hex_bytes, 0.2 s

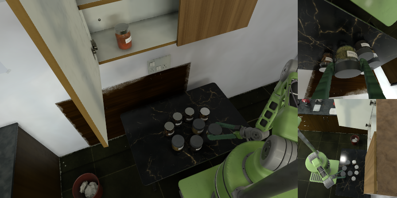R 392 1240 611, -56 71 42, -60 0 -80, 100. Camera 2066, -5 80 59, 100 6 0

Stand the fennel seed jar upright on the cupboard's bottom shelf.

7297FD72580080080064D
